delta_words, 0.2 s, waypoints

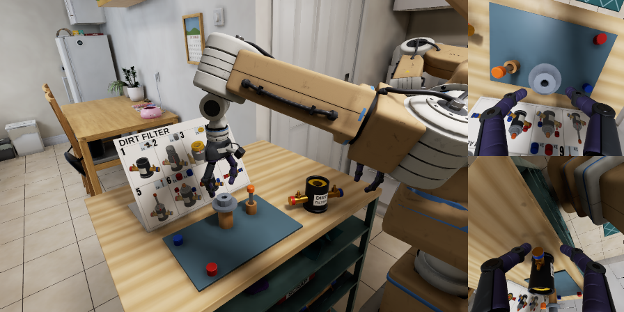R 398 458 730, -34 94 -3, 8 0 -100, 47, tips 0 -32 146, 0 31 147. L -52 395 640, 1 100 0, -64 0 -77, 63, tips 0 40 146, 0 -40 146. Base. Camera 1362, -2 43 90, 100 4 0

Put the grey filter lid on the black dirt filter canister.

R right 0 tipaway 0 close 1t500500500i500500500 L up 1 tipaway 0 close 1t500500500i500500500 B500500500
